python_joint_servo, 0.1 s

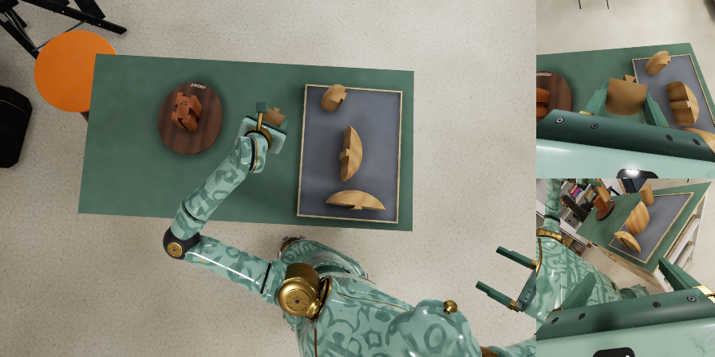R joints 45 53 8 139 -94 104 -19, 325 -178 287, 13 84 -52, 89 -33 -31, 110. L joints 121 98 -85 119 -122 91 -6, 449 482 255, 66 1 -75, 0 -100 -1, 56. Torso joints 291. Base. Camera 205 389 1171, 10 4 -99, 42 -91 1
right.servo_j([0.786, 0.920, 0.139, 2.420, -1.637, 1.821, -0.330])
right.gripper.move(0.110)
left.servo_j([2.106, 1.713, -1.477, 2.071, -2.127, 1.593, -0.104])
left.gripper.move(0.056)
torso.move(0.291)
base.move(0.000, 0.000, 0.000)

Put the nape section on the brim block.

right.servo_j([0.797, 0.921, 0.139, 2.420, -1.633, 1.823, -0.325])
left.servo_j([2.137, 1.798, -1.471, 1.998, -2.114, 1.627, -0.244])
left.gripper.move(0.046)
torso.move(0.290)
